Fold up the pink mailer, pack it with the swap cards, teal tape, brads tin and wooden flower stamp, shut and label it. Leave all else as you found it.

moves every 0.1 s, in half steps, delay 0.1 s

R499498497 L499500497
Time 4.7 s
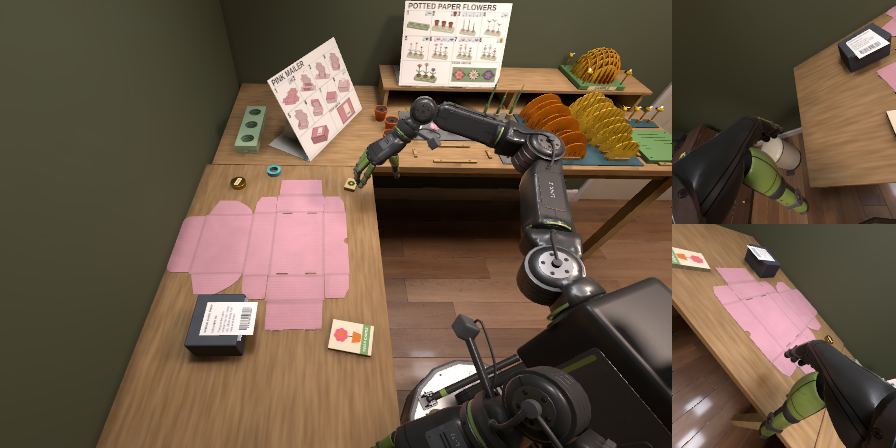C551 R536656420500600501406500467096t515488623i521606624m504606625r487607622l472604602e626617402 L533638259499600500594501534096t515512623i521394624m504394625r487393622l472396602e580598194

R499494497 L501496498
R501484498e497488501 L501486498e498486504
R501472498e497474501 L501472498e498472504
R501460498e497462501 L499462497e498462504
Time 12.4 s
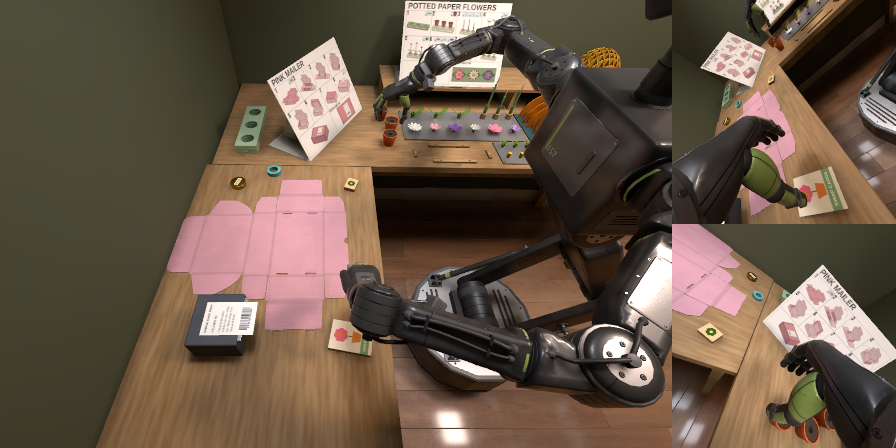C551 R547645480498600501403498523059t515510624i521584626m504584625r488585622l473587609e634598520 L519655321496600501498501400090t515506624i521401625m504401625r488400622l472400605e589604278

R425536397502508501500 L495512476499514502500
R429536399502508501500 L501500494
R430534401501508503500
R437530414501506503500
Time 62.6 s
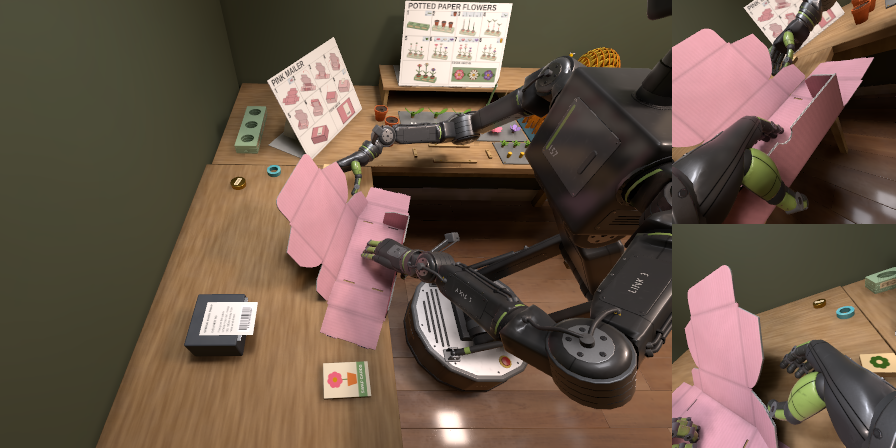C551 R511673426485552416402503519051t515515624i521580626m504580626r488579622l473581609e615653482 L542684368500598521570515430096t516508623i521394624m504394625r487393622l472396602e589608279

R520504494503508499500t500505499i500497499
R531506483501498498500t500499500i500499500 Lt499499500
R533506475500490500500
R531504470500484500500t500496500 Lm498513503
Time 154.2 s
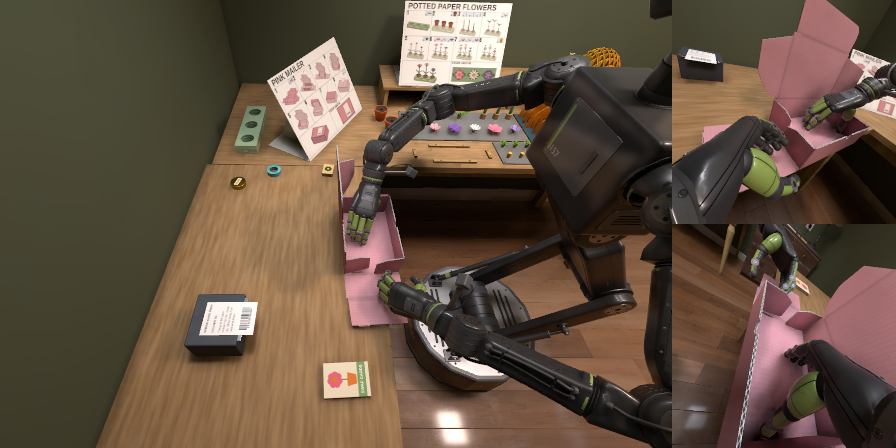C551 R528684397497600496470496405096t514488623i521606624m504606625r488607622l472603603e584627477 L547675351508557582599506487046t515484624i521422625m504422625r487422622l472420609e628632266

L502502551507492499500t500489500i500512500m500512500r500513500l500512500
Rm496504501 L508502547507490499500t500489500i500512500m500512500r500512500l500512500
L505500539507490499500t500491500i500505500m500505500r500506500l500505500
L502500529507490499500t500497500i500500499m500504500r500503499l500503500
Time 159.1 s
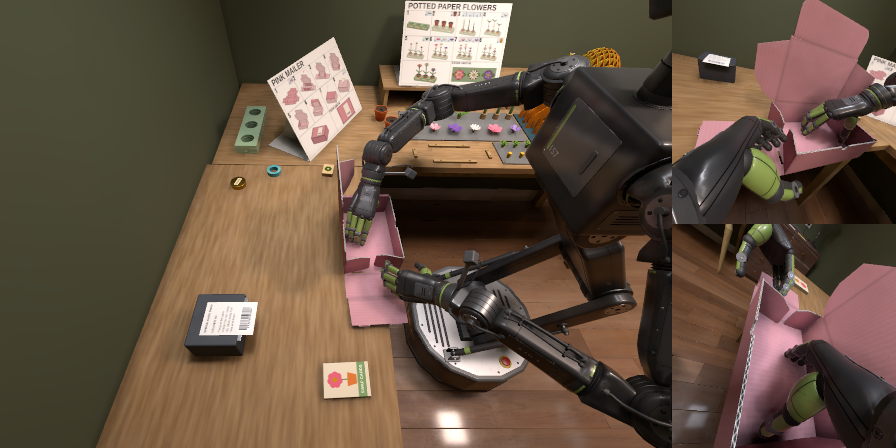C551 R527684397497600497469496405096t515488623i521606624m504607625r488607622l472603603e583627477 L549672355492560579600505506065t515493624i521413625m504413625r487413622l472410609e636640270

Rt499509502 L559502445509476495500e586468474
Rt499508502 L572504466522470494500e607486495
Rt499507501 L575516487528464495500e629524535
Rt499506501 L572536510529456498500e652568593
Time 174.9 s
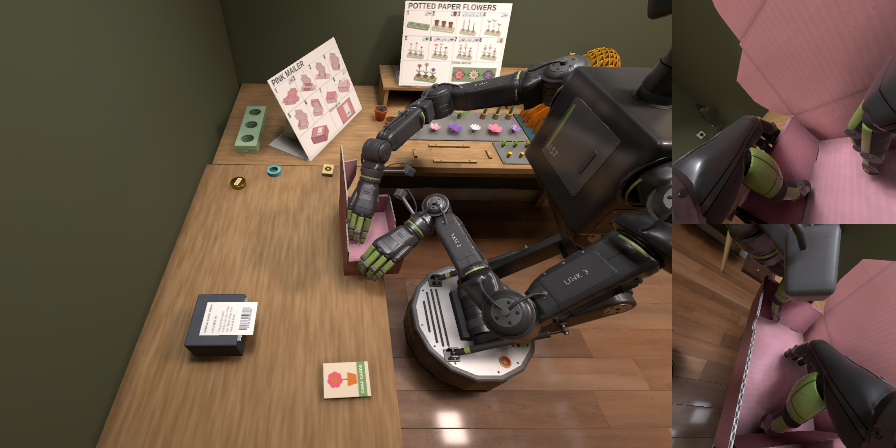C551 R527683399499600499470498405096t518495623i521606624m503611625r488607622l472603603e583627477 L528676359461589478571545554053t527491624i520424625m504422625r487422622l473420610e590644310

Rm499492502 Lt490481498i501505500m500504500r500505500l500505500
Lt490485499r500506500l500505500
Rt501497500m499491502 Lt490489499i500502500m500502500l500504500
Rm499490502 Lt490491499i500501500r500503500l500503500
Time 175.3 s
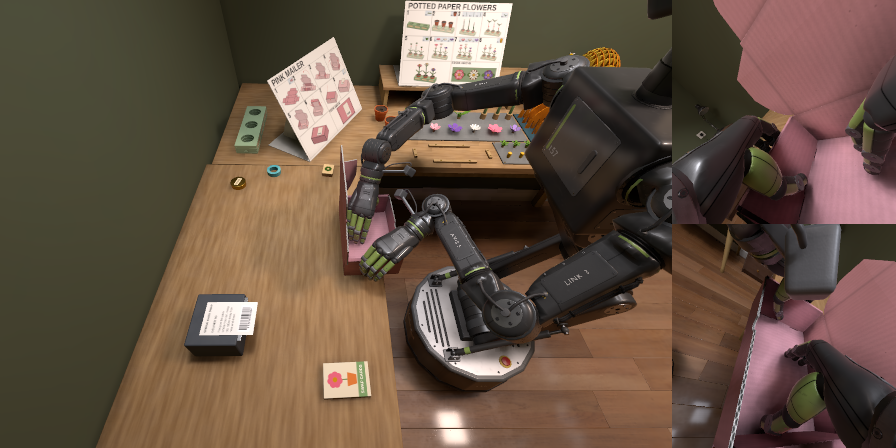C551 R527683398498600499470498405096t518494623i521606624m503611624r488607622l472603603e583627477 L528676358461589477571545554046t526487625i521427625m504426625r488427622l473425610e590644310

Rm500489502 Lt490492499r500502500
hold
R508532512t500498499m500488502 Lt490492499i501500500
Rm500488503 Lt490493500m500499501
Rm500487503 Li500499500
Lt490494500
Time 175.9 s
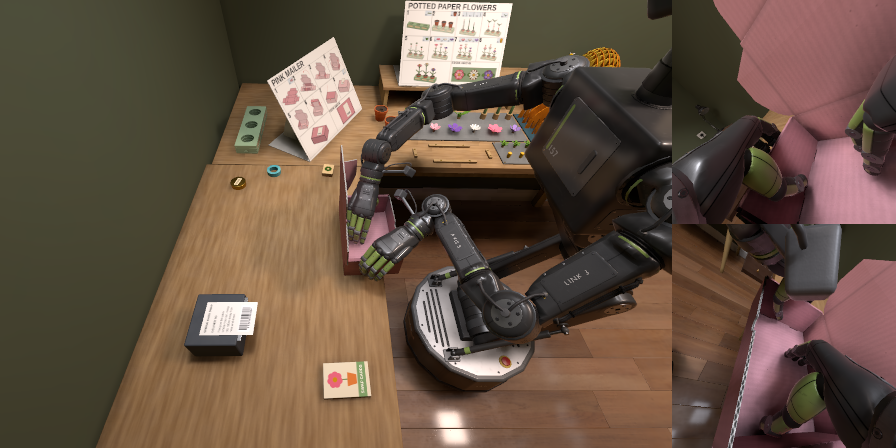C551 R527683398498600498470498405096t517493622i521606624m503610624r488607622l472603603e583627477 L528676358461589477571545554047t525488624i521426625m504426625r488430622l473427610e590644310

Rm500486503
Rm500485503 Lt490495500
hold
Rm500484503
hold
Rm501483503 Lt490495500
Rt499499500
Rm501482502
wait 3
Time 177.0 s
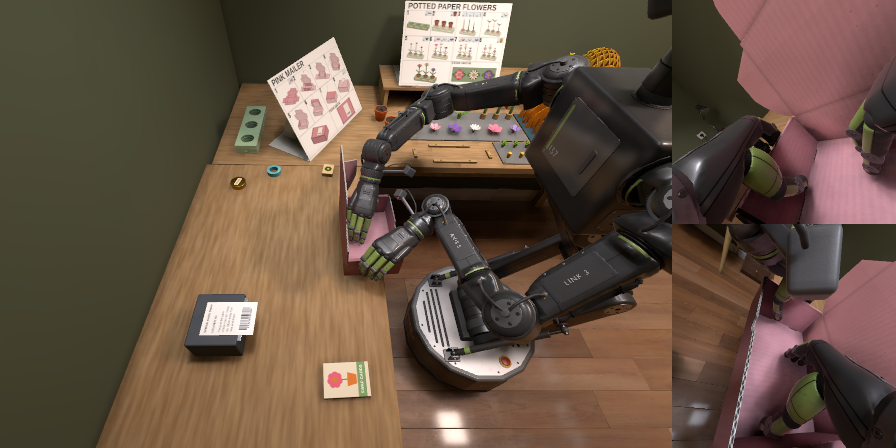C551 R527683398498600498470497405096t518493622i521606624m504606625r488607622l472603603e583627477 L528676358461589477571545554048t525489625i520426625m504425626r488430622l473427610e590644310

Rm500486503
Rt498499500
Rm500488503 L498502490496500500500
L497498486494500499500
Rm500489502 L500496480492500499500
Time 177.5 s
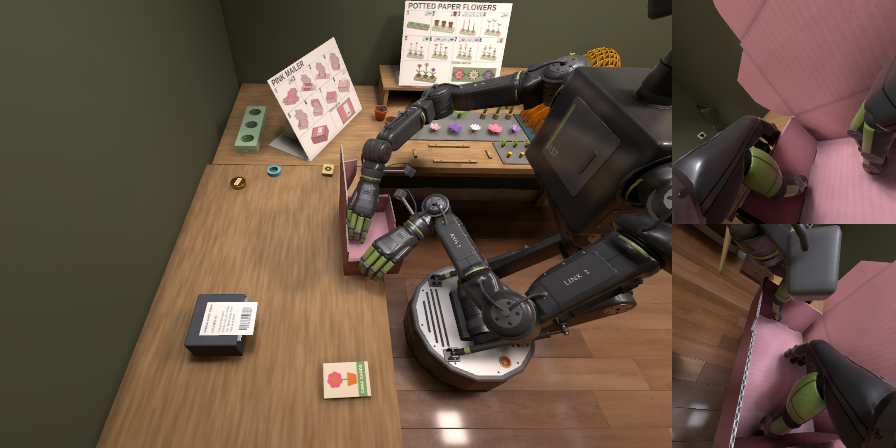C551 R527683398498600497470497405096t517493622i521606624m504604626r488607622l472603603e584627477 L528676358461589477571545553049t525489625i520426625m504425626r488430622l473427610e590643310

Rt498499500m500490502 L500494476t489499500i501491501m500492500r500490500l499491500
L500494476495500498500t489499500m500491500r500488500l500487500
Rm500491502 L500492474t487497500i500493500r500489500
Rt497499500 L502492475t484494500
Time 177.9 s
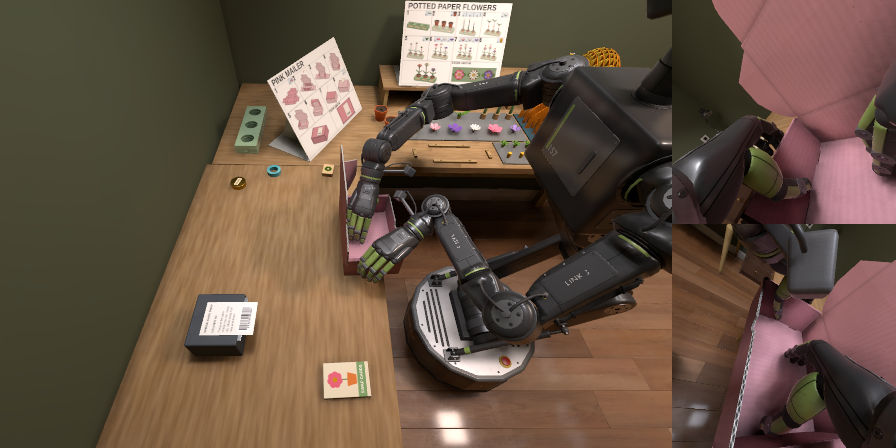C551 R527683398498600497470497405096t517493623i521606624m504604626r488607622l472603603e584627477 L528675356462589474572546552063t530496624i521418626m504418626r488420622l472417610e590642309

Rm499492502 Lt482491500
Lt480489500
Rm499493502 Lt478488499
Lt477487499
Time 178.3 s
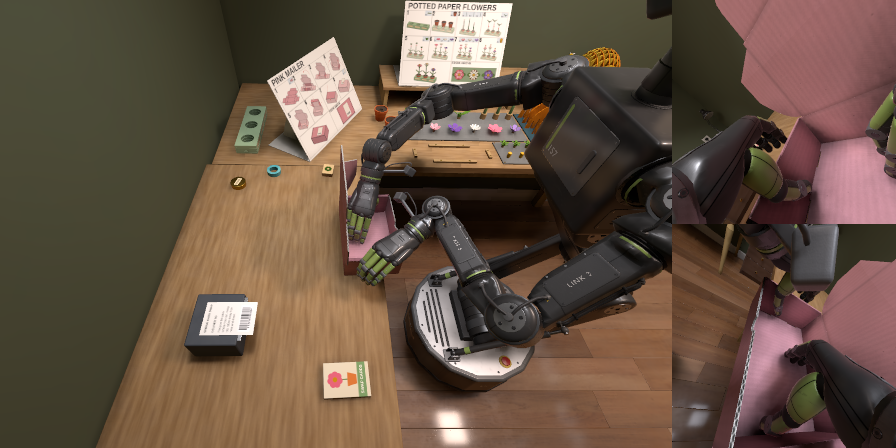C551 R527683398498600497470497405096t517494623i521606624m504604626r488607622l472603603e584627477 L528675354462589473572546552065t527496624i521416625m504416626r487416622l473414610e590642308

Rm499493502 Lt475485498
Rt496498500m499493502 Lt478485498
Rm499493501 Lt477483497
Rt495498499 Lt478482496
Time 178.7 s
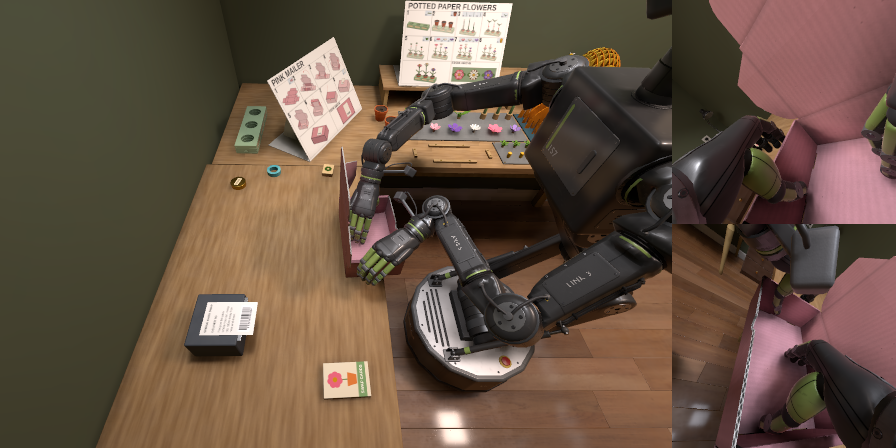C551 R528683398498600497469497405096t518494623i521606624m504606626r488607622l472603603e583627477 L528675355462589473572546552064t520495624i521416625m504416626r487416622l473414610e590642308

Lt479481496
Rt494497499 Lt480481496
Lt481480496
Lt481479496
Rt493497498
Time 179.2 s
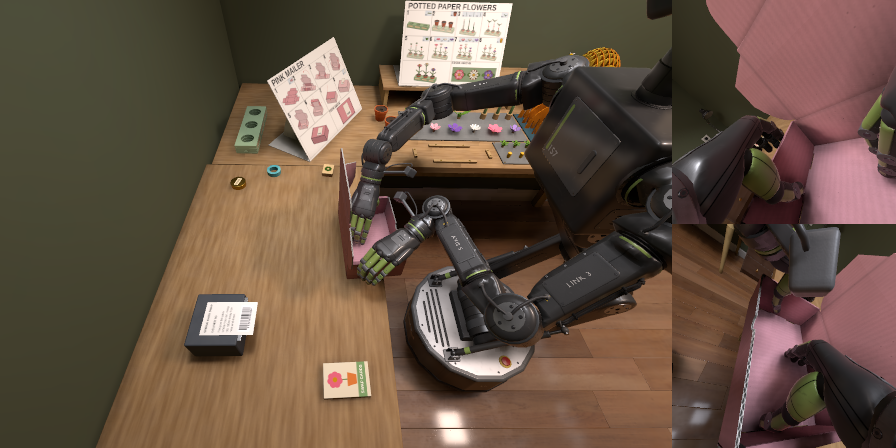C551 R528683397499600498469498405096t518495624i521606624m504606625r488607622l472603603e583627477 L528675355462589474572546552062t516493624i521416625m504416626r487416622l473414610e590643308

Lt481478495
Lt481477495
Rt492497498
Lt481477495
Rt491498498 Lt481476495
hold
Lt481475495
Rt490498498
Lt482476494
Lt482476494
Rt489498498m500493503
hold
Rm501493503
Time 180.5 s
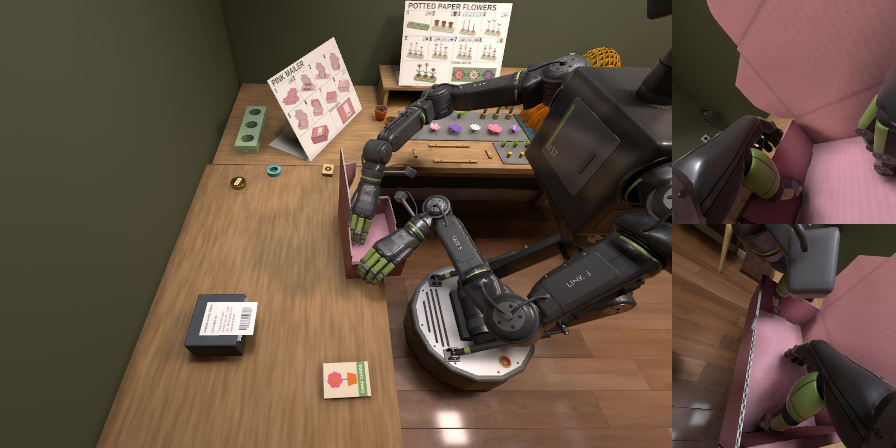C551 R528683397499600498469498405095t518496624i521606624m503606625r488607622l472603603e583627477 L528675355462589474572546552059t516490624i521416625m504416626r487416622l473414610e590643308

Rt488497498 Lt483477494
Rt488497498m501493502
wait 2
Rt488496498
Lt483478495
Rt487496497m501492501
hold
Rm502491501 Lt483479495
Rt487496498
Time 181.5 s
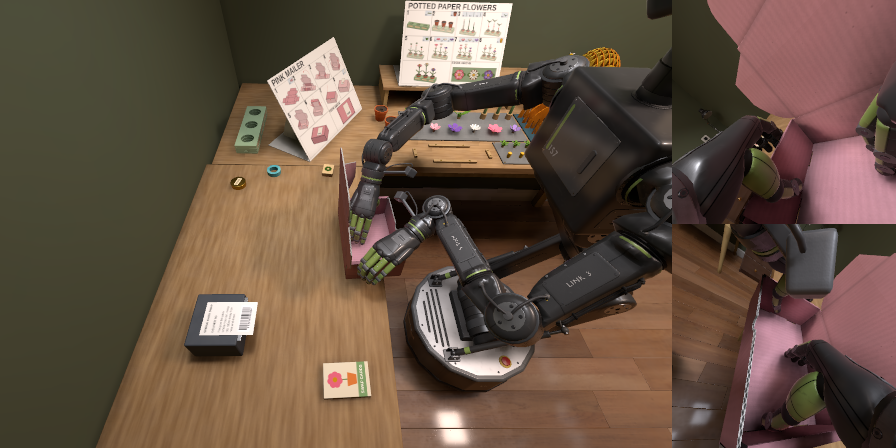C551 R528683397499600498468498405094t517498624i521606624m503607625r488607622l472603603e583627477 L528675355462589474572546552058t517489624i521416625m504416626r487416622l473414610e590643308

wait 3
Lt483480496
Rm501490502
Rt490496498
Rm501489503
hold
Rt491496498
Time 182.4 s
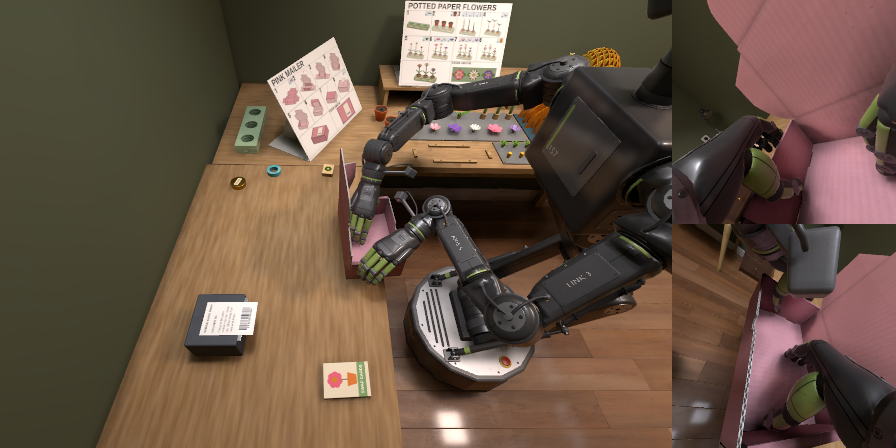C551 R528683397498600498468498405094t514497624i521606624m504608625r488607622l472603603e583627477 L528675355462589474572546552059t516490625i521416625m504416626r487416622l473414610e590643308

Lt484480496
Rt492496498m501488502
hold
Rt493496498 Lt484481496
hold
Rt493496498m501488502
Rt494496499
Rm501488502
hold
Rm501488502
Rt494495498 Lt485481496
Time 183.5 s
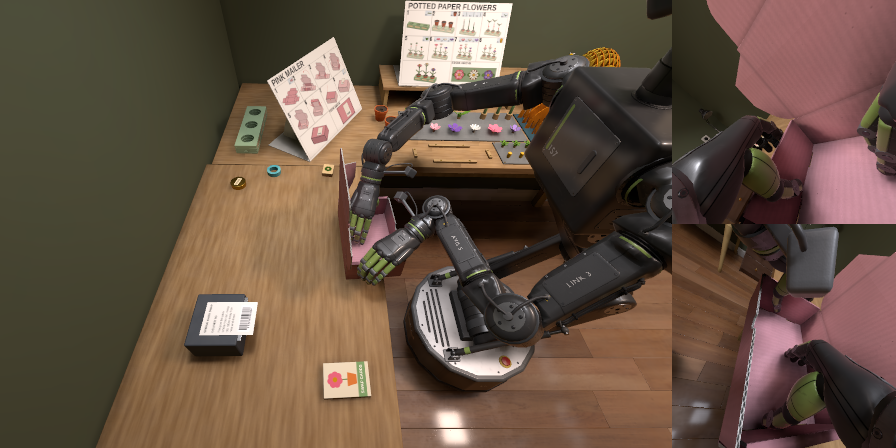C551 R527683398498600499469498405093t515498625i521606624m505606625r488607622l472603603e583626477 L528675355462589474572546552059t516490625i521416625m504416626r487416622l473414610e590643308

Rm500489502
hold
Rm499490501 Lt485482496
Rm499491501
Rt494495499
Rt495496499m500492502
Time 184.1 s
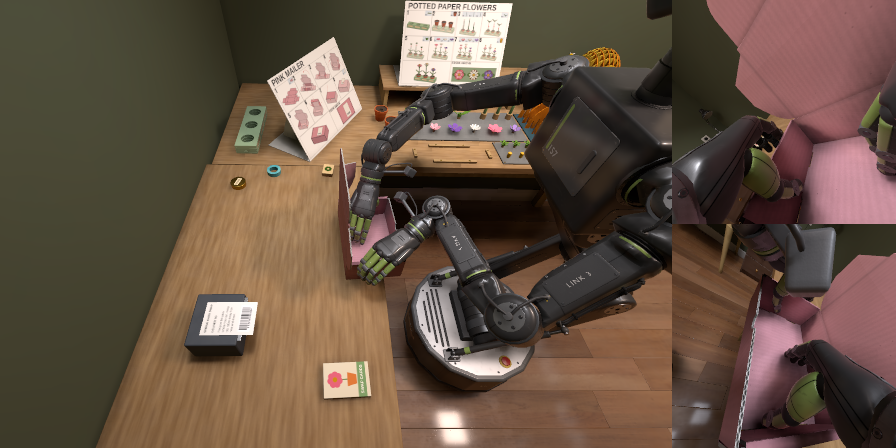C551 R527683397499600498469498405092t515498624i521606624m504604625r488607622l472603603e583627477 L528675355462589474572546552059t517490625i521416625m504416626r487416622l473414610e590643308

hold
Rm500493502
Rt495494498
hold
Rt495494498m499493502 Lt485482496
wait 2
Rt496495498m499495502
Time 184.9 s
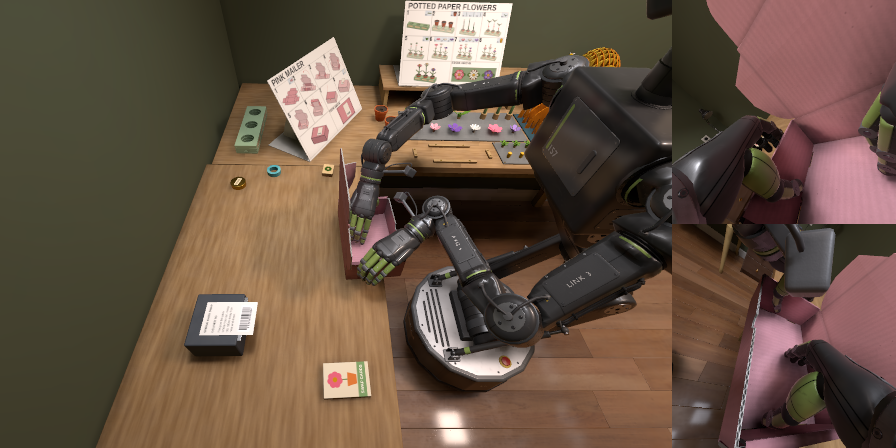C551 R527683398499600498469498405092t516498625i521606624m504604625r488607622l472603603e583626477 L528675355462589474572546552059t517491625i521416625m504416626r487416622l473414610e590643308

hold
Lt485482496
Rm499496501
Rm500497501
Rt497495498m500498501
Rm500498502
Rm499499502
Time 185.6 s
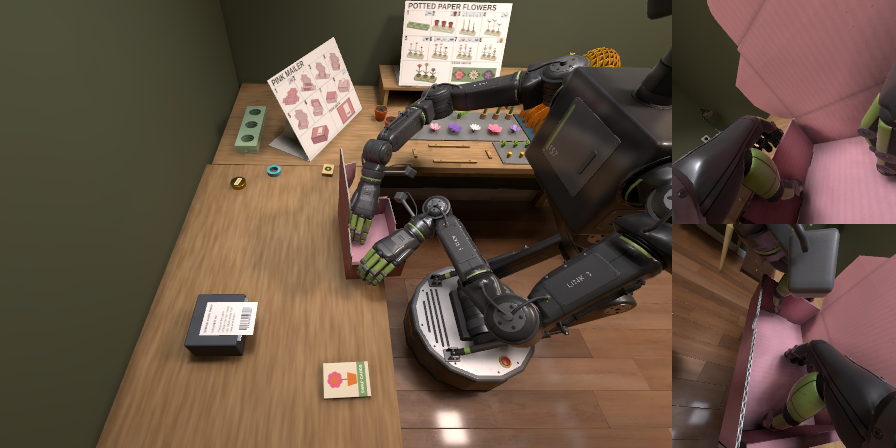C551 R527683397498600498469498405093t515497624i521606624m504604625r488607622l472603603e583627477 L528675355462589474572546552059t517491624i521416625m504416626r487416622l473414610e590643308

Rt498495498
Rm499500501
L497500486
Rm499501501 L497506486
Rm500502501 L500508485
Rt499495498 L501508487503496503500
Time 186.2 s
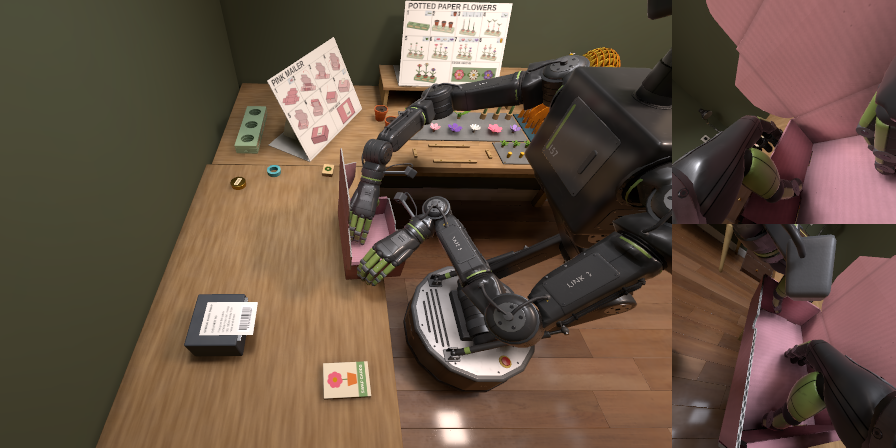C551 R528683397498600499469498405092t515498625i521606624m504604625r488607622l472603603e583626477 L528676355462589474572546552057t517488624i521416625m504416626r487416622l473414610e590643308

Rm500502501 L503502493521488511500
Rt499494498m500502501 L506488496536486513500t486486497e516510483
Rm500503501 L506466496539494502500
L506446496539502486500t491491498
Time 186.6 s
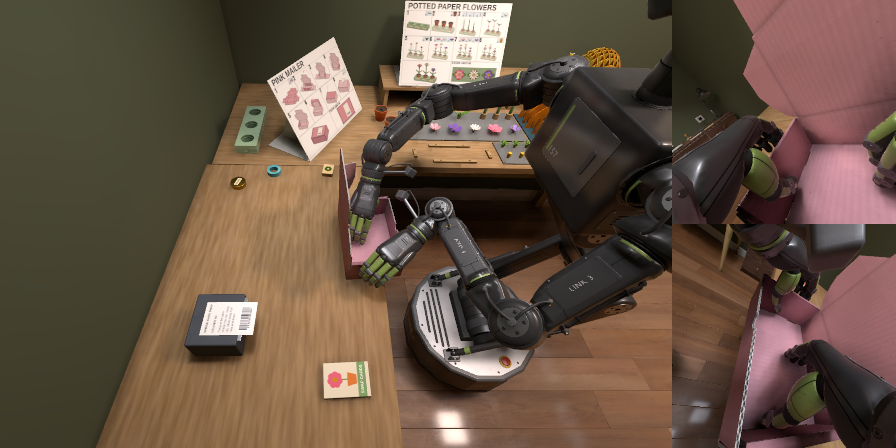C551 R527683397498600499469498405091t516499625i521606624m504604626r488607622l472603603e583627477 L530674356459591491566536566052t510483623i521416625m504416626r487416622l473414610e593645306

Rm499504501 L505434493540508474500t494493499
L503436493533518471500t496495499
Rm499505500 L498456495509532474500t498497500e491464461
L494480499491544476500t499499500
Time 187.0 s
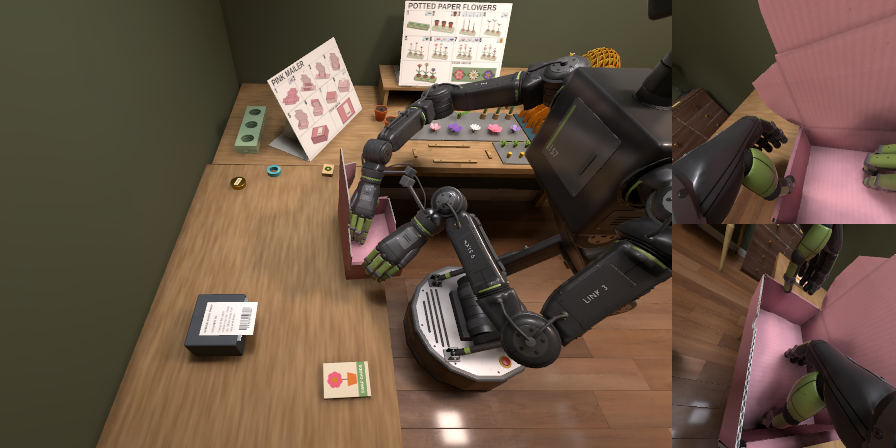C551 R527683398498600499469498405091t516499625i521606624m504604626r488607622l472603603e583627477 L531664356475596513576511564049t507481623i521416625m504416626r487416622l473414610e593642300

Rm499506500 L492492503483548479500t505506501
L494494504481548483500t508509501
Rt499494498 L498494505480550485500t507508501
Rm499507500 L498496505484542486500
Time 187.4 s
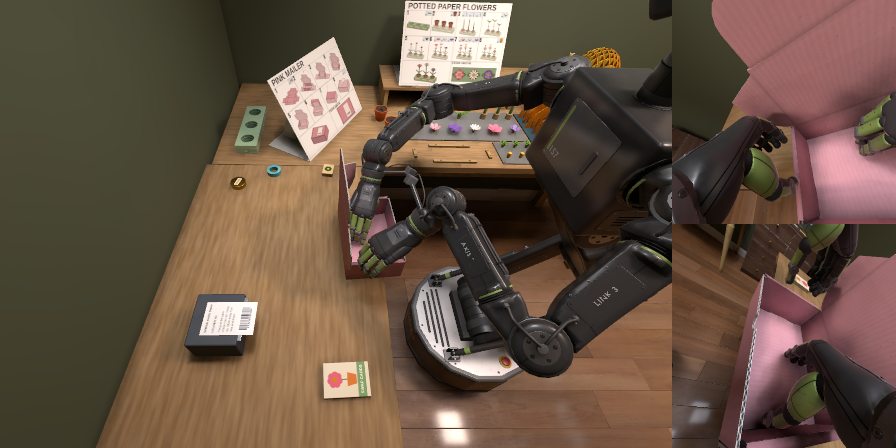C551 R527683398498600499469498405091t516499625i521606624m504604626r488607622l472603603e583627477 L531662355494600503596504528056t513487624i521416625m504416626r487416622l473414610e590633294

L498498505491524492500
Rm499508500
L499498502
Rm499509499 L499498502
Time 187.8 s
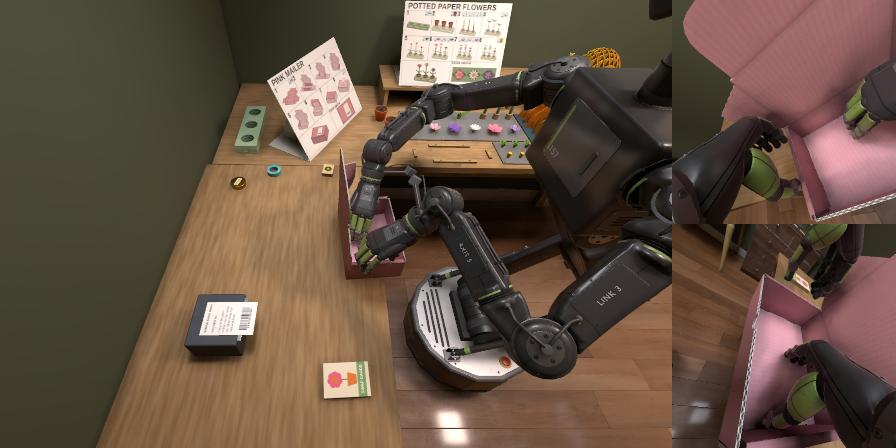C551 R527683398498600499469498405091t516499624i521606624m504604626r488607622l472603603e583627477 L531662356498600499598502518058t515489625i521416625m504416626r487416622l473414610e589632293

hold
hold
L499500506
Rt500494499
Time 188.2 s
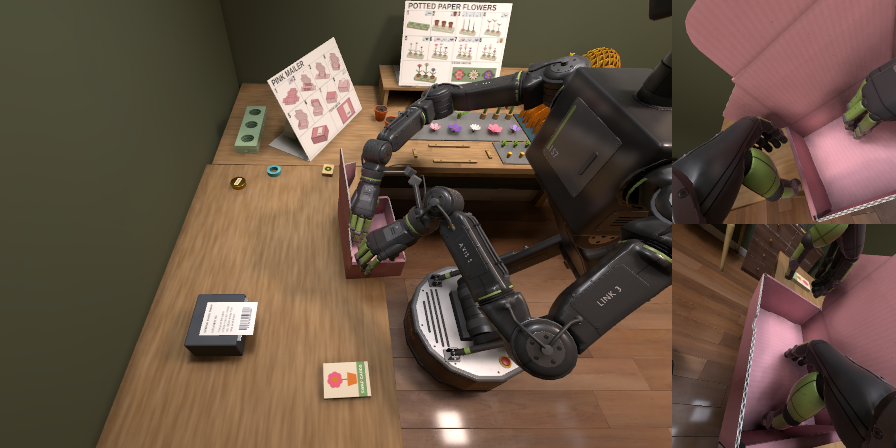C551 R527683398498600500469499405095t516498624i521606624m504610625r488607622l472603603e583626477 L531662356498600500598502518058t515489625i521416625m504416626r487416622l473414610e589632293

Rm500502501 L500500504
hold
Rm500500501
hold
Rm499498501
